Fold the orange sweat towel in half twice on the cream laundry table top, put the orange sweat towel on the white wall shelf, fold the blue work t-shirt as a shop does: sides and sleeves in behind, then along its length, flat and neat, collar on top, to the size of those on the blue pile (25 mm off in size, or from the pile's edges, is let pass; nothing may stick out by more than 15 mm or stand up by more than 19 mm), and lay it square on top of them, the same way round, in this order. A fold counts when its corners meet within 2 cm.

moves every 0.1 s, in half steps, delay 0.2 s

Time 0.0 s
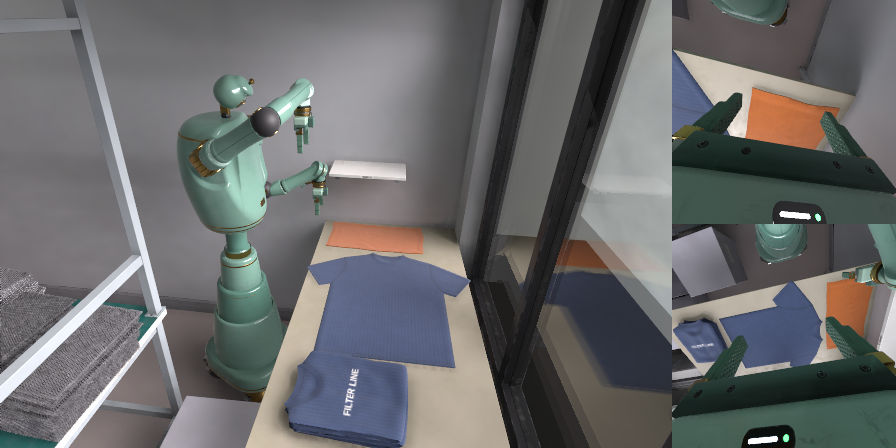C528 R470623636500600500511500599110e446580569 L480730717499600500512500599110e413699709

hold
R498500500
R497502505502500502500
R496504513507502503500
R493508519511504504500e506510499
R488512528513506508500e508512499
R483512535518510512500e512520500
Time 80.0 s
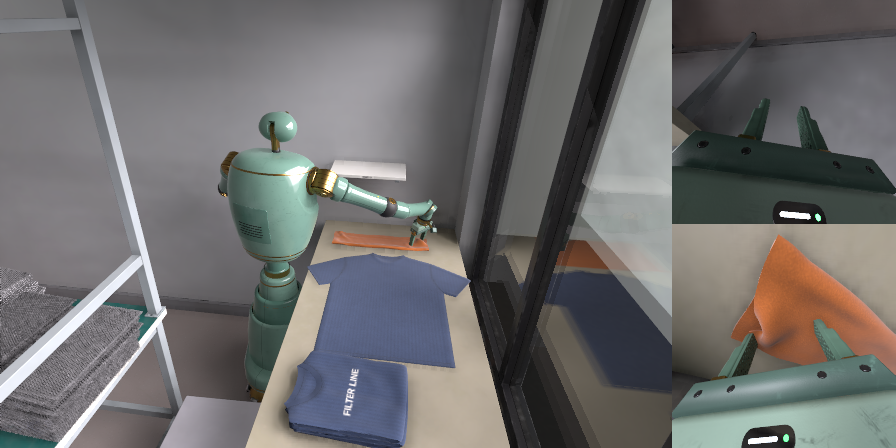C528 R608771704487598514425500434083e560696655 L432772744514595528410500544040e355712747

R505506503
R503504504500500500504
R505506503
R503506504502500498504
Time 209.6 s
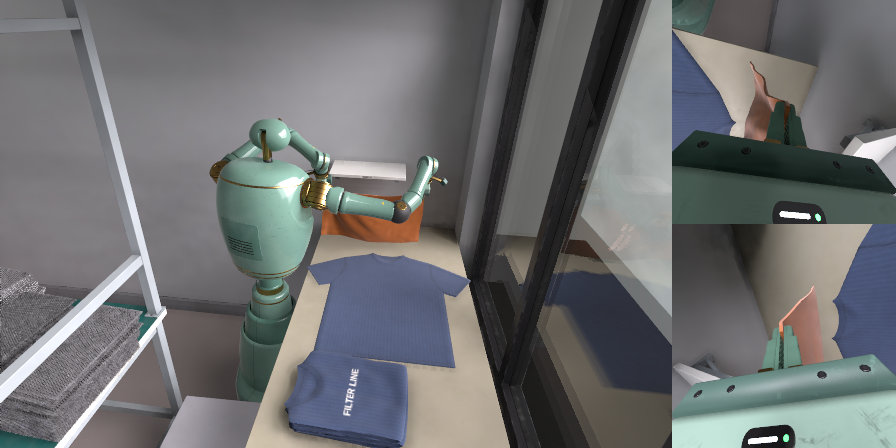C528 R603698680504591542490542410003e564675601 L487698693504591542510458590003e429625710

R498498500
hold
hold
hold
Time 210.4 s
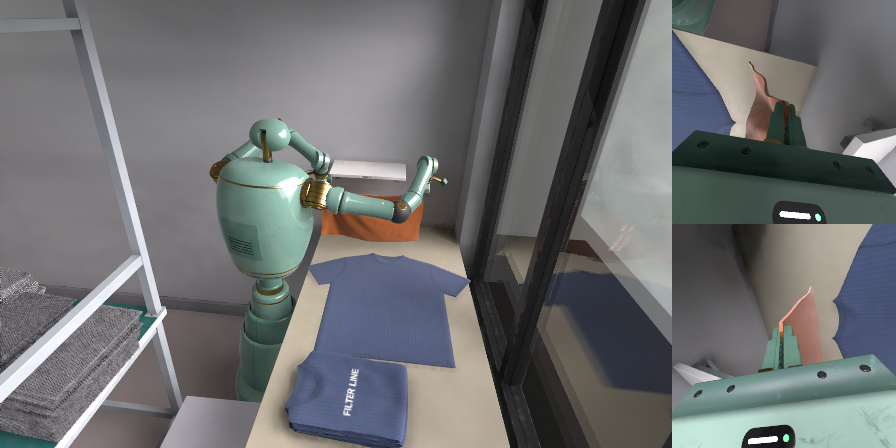C528 R602698681505591542490542410003e564675601 L487698692504591542510458590003e429625710

hold
hold
hold
hold
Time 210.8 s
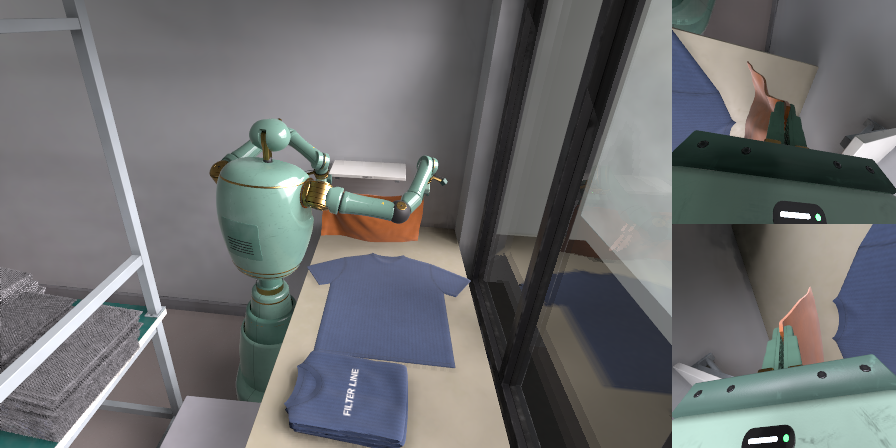C528 R602698681504591542490542410003e564675601 L487698692504591542510458590003e429625710

hold
hold
hold
hold
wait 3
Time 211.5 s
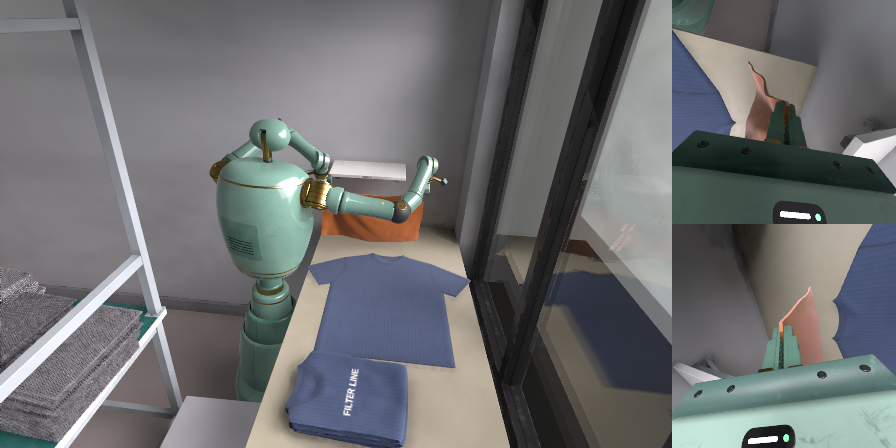C528 R602698681504591542490542410003e564675601 L487698692504591542510458590003e429625710

hold
hold
hold
hold
hold
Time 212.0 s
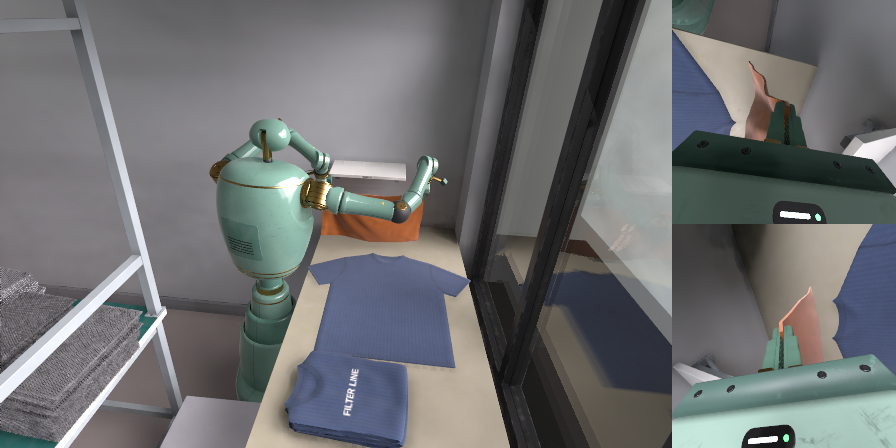C528 R602698681504591542490542410003e564675601 L487698692504591542510458590003e429625710

R500506498 L498506498500500500500
R501516496498500500500 L497518496498500500500
R501528494496500501500 L497528494496500501500
R501536496494500501500 L497536494496500501500
R502540500 L496542501496500501500
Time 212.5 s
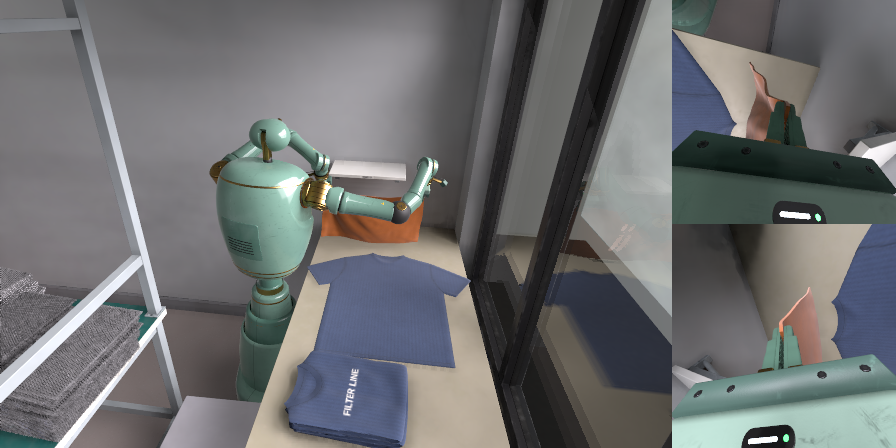C528 R603701680504591540490541409003e564676601 L487701692504591540510459591003e430627711

R501542506 L497542508
R501540522 L501540520
R503536536504502499500 L503536534504500499500
R504532544508502499500 L502532544510500499500e497530519
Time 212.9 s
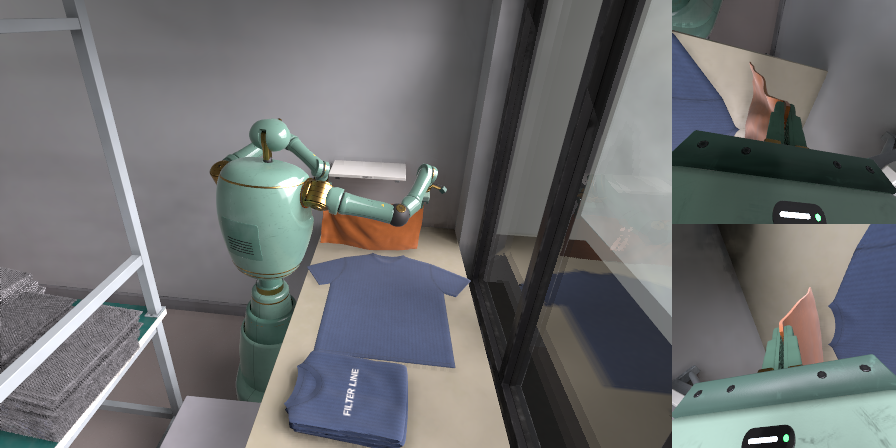C528 R603712683504592539490539409003e563680602 L487711695504592539510461592003e431633714

R504530544512500496500 L503530546514500498500e498526514
R504526544514500496500 L503526546514500498500e501520508
R504526544514502498500 L504526544516500498500
R504526544514502498500 L504528544516500498500
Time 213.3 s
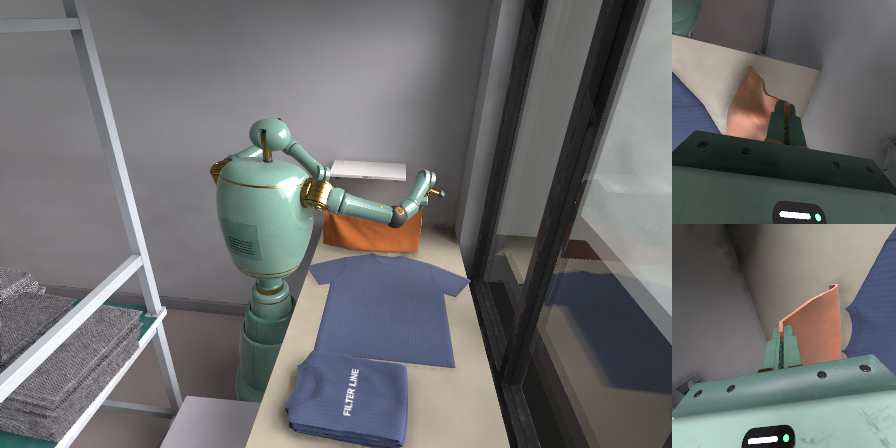C528 R604718691505589546491546412003e562685608 L488717703504589546510454588003e431639717

R504530542514500498500 L502530542514500498500
R505532538512500498500 L502530540512500498500
R503532538512502498500 L504532540512500498500
R503532538512502498500 L503534538512500498500
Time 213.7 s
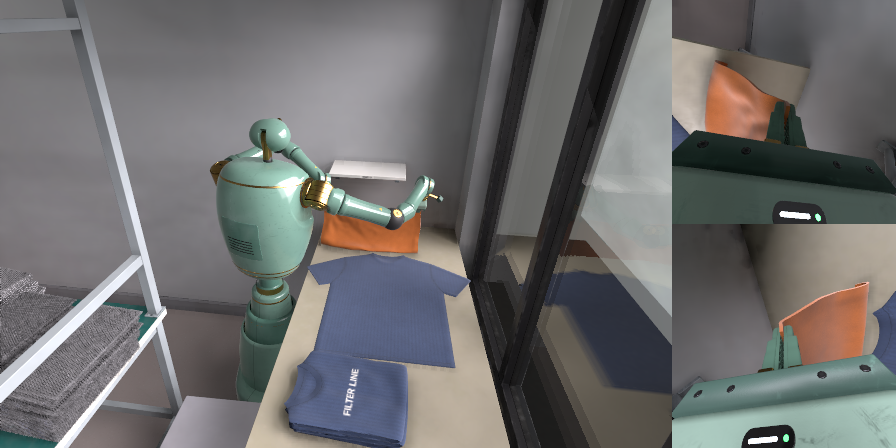C528 R605724701505584554491554416003e559690614 L489724713505584554509446583003e432643718

R503534536512502498500 L503534536512500498500
R503536536510500497500 L501536534510502499500
R503536534510500497500 L501536534510502499500e496546513
R504532530510502499500 L503532532510500499500e492554515
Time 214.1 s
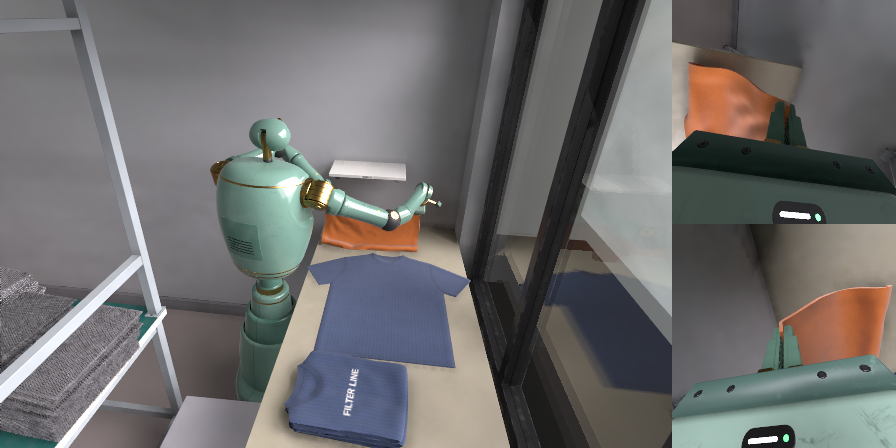C528 R606732709506580560492560421003e557694620 L490732721506579560509439579003e433650718

R503528524508502499500 L502528528508500499500
R503520518506500499500 L501522518506500497500
R502514512504500499500 L499514510506500497500e495522505
R501506506 L499506506
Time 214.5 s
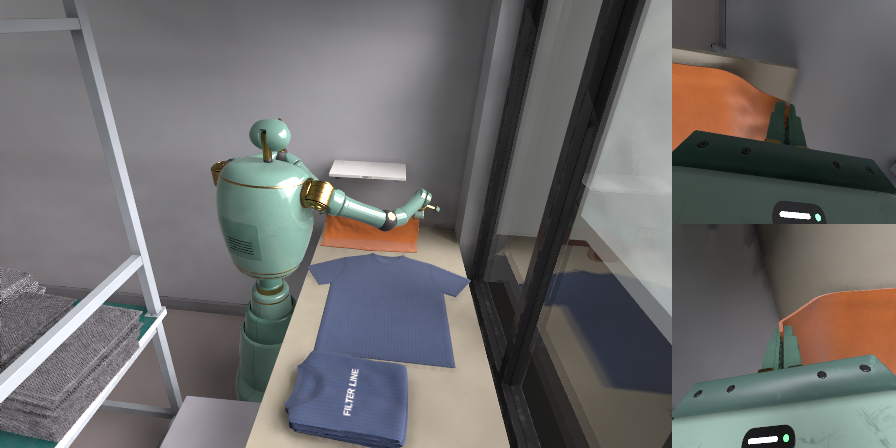C528 R607739715506576564492564424003e554697626 L490739727507576564508435576003e432659721

R498500502502502498500
hold
R500498498502500500500
hold
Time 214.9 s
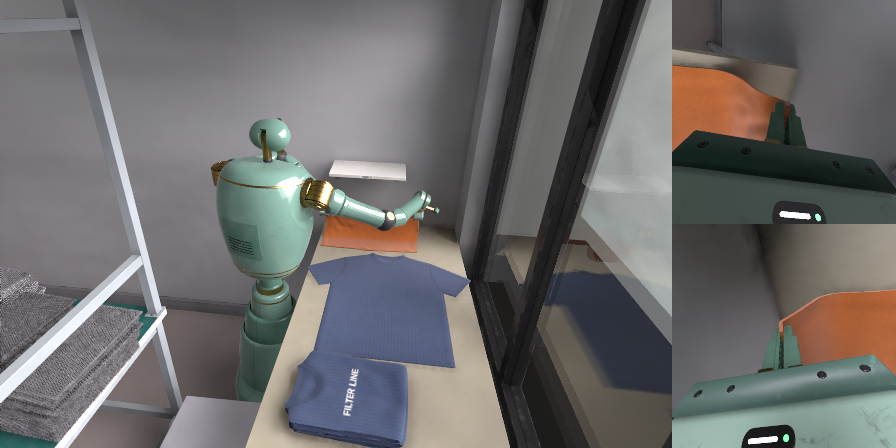C528 R607740715508576565492565425003e554698626 L490740727507575565508434575003e431661721

hold
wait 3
R499506496 L497506496
R499512490502500500500 L497514494502500500500
R498522484504500499500 L497522490504500499500e505530495
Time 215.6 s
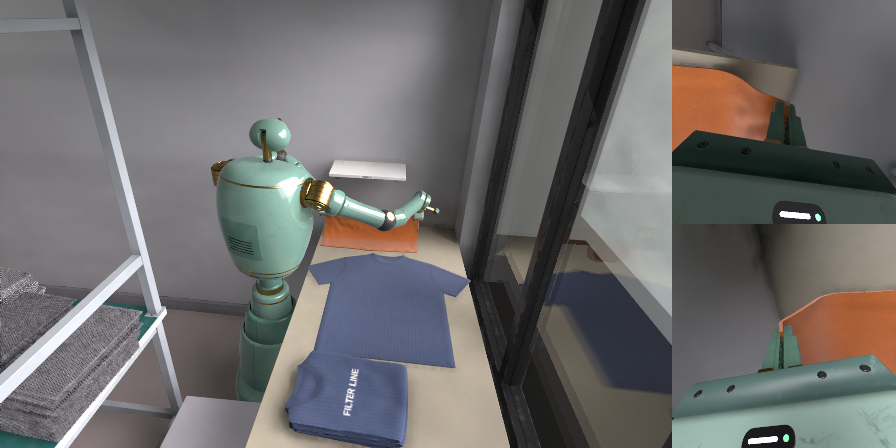C528 R607740715507575565492566425003e554698626 L490740727507575565508434575003e431661721

R497528480506500499500 L496528486506500499500e500546498
R497534476508500499500 L495534482508500499500e501556494
R496536472508500499500 L495538479508500499500e503558490
R495538468508500499500 L496540472508500499500e502558486
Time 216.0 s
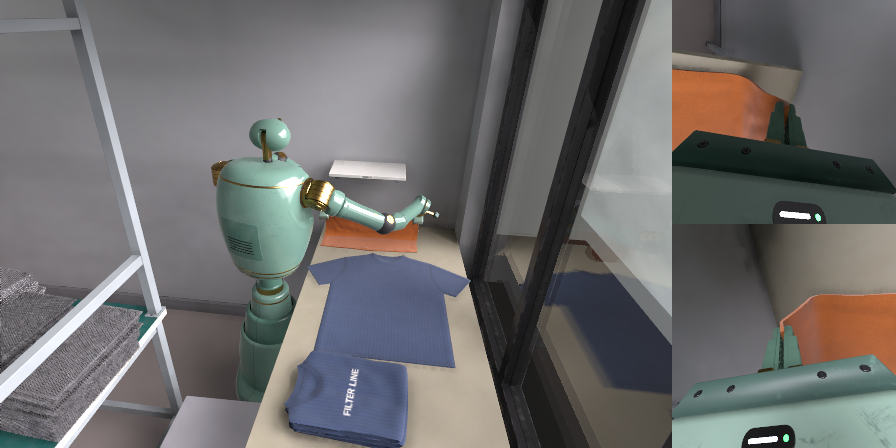C528 R606746712507574567492568427003e553702621 L490745725507573567508432573003e432670720

R495538464506500499500 L495538466506500499500e501560482
R497536464506500499500 L495536462506500501500e501558478
R497534464506500499500 L495536462506500499500e501558476
R497534462508502499500 L495536462508502499500e500560474
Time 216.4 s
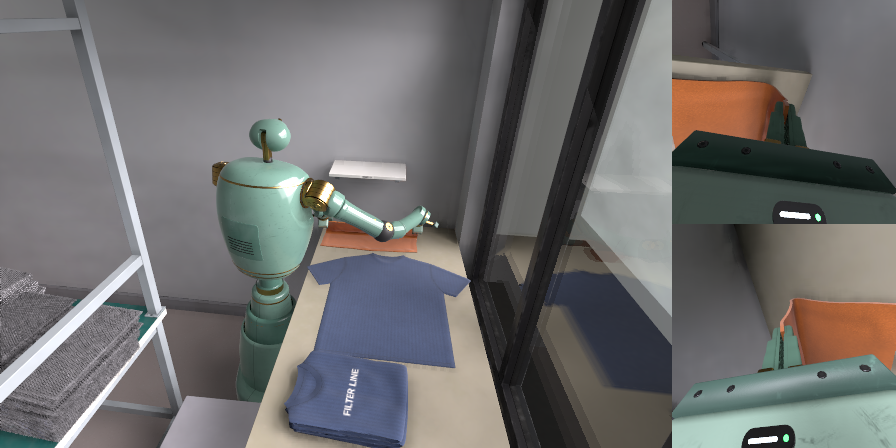C528 R605754705507570571493571430003e551706614 L489754719507570571507429570003e432683716

R497532462508502499500 L494534460508502499500e498558470
R496532460508500499500 L494532460508500499500e497558466
R496530460508500499500 L494528460508500499500e497556462
R495526462 L494524460e493552465
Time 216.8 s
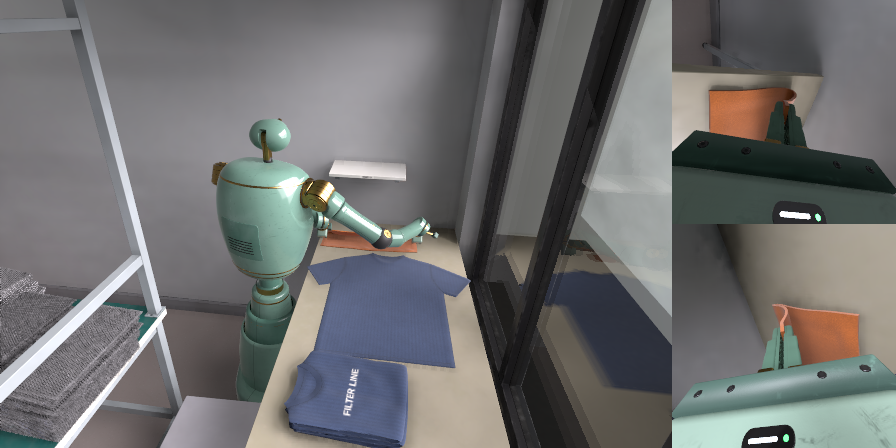C528 R604761697508566574493575434003e548711606 L488761711508567574507425566003e432695710

R495518466 L497520464e492544471
R498512472 L496514472502500500500e495530479
R497508480 L497508480
L499504490
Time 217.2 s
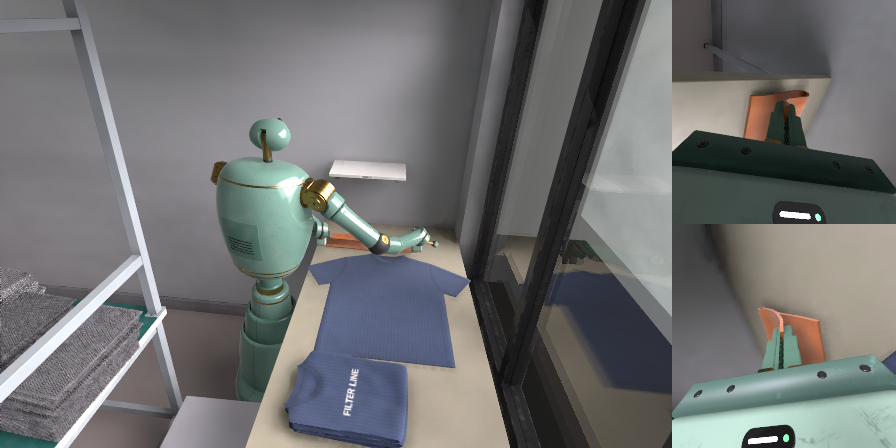C528 R603767688509564576493577436003e546713601 L487767702508564576507423564003e430704703

hold
R500498500
hold
R500500500500498500512 L498498500500500500511
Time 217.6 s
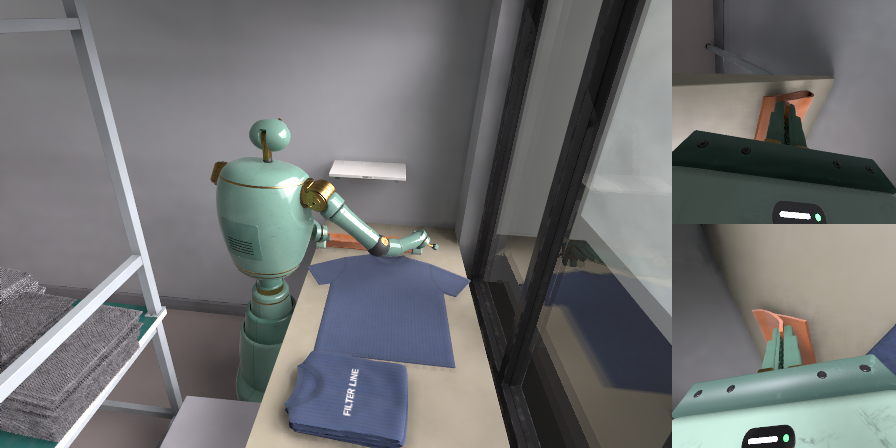C528 R603767687508564576493576436003e545713600 L487767701508564576507423564003e431705702

hold
R500498500
hold
hold
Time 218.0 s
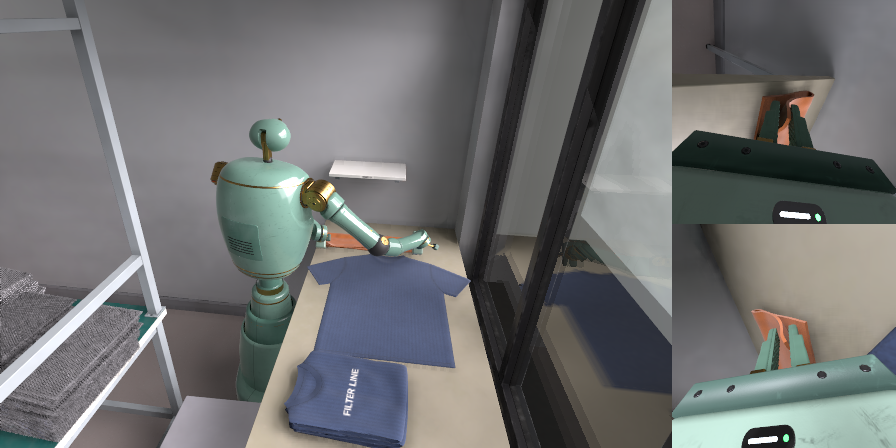C528 R603767687508565576493576436015e546713600 L487767701508564576507423564014e430705702

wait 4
R497496496 L499498496
R497494494 L499494492
R499490490 L498490488
R498486486 L498488486
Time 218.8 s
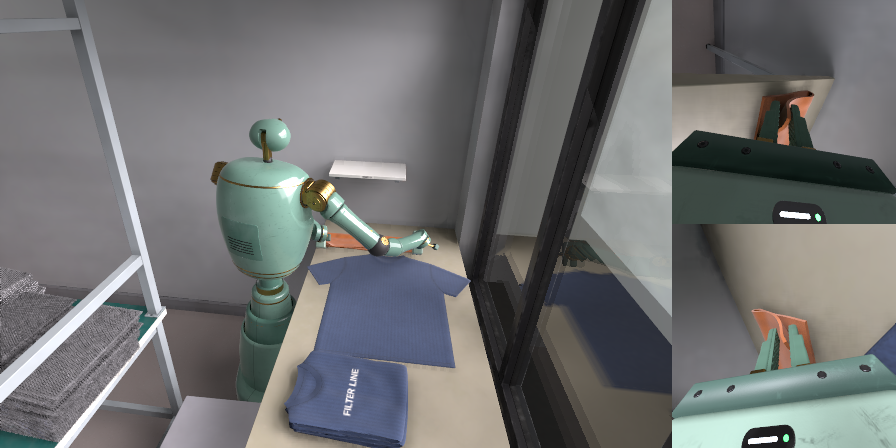C528 R603767686508565576494576436015e546713599 L487767700508564576507423564014e431705702

R496484484 L497486482
R497482482500502500500 L499484480
R497482482 L499484482
R496486486 L498486484
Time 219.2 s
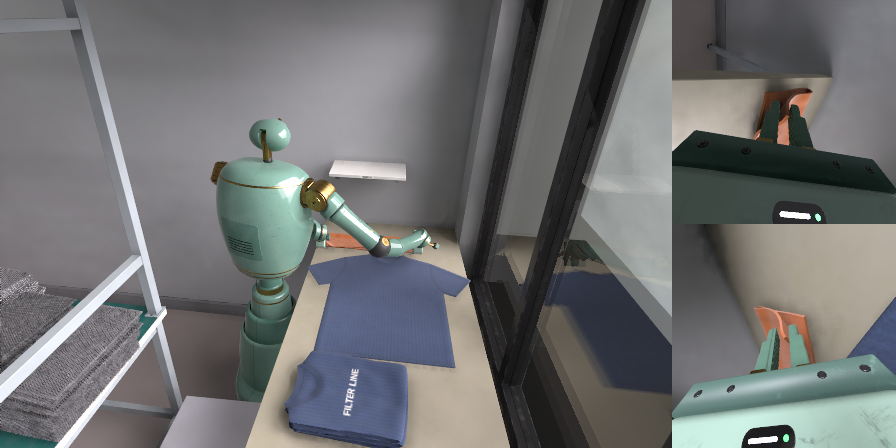C528 R603764683508565576493576436015e546711594 L487764697508564576507423564014e431706701

R497490490 L496490488
R499492492 L499494492
L499496496
R500498498
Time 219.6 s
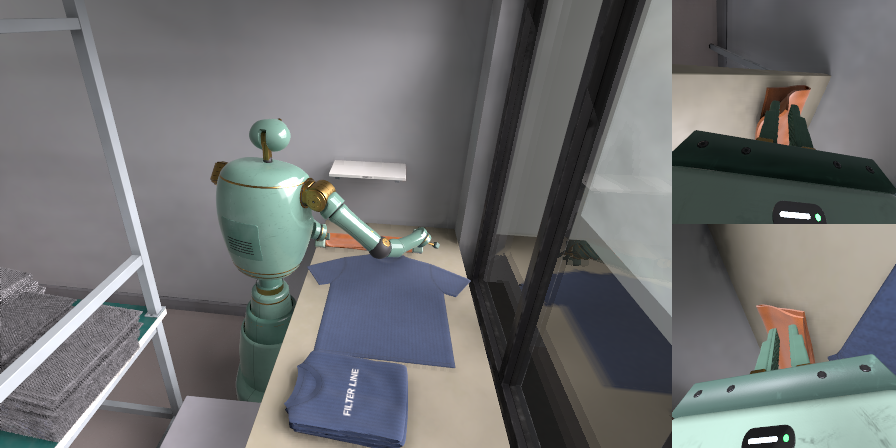C528 R602761681509565576493576436015e546710591 L486762694508564576507423564014e431706700

hold
hold
hold
R500494500501504504500 L498496498496500501503
R498490500499508508503 L498490500490500501500
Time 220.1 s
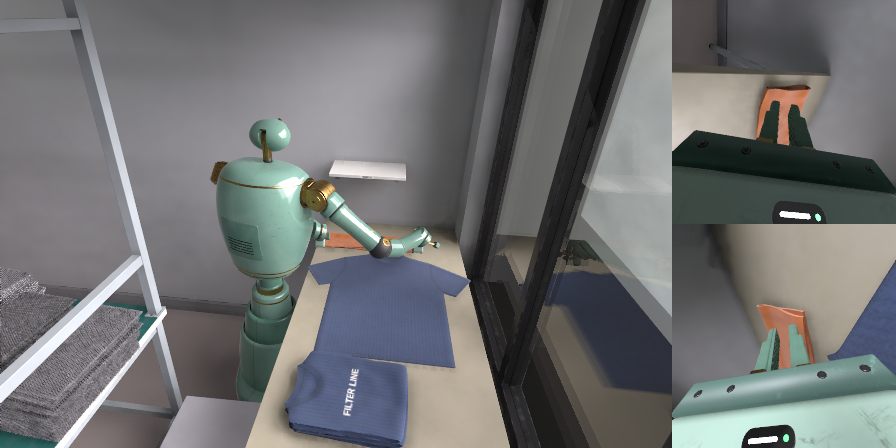C528 R602761681508565576493576436015e546710591 L486761694508564576507423564014e431706700

R498484500497514510500 L494486503482500503500
R498480502496518515500 L492482503476500501505
R501476504497522521500 L487480506472500502500
R501476504497526523503 L483480509470500504500
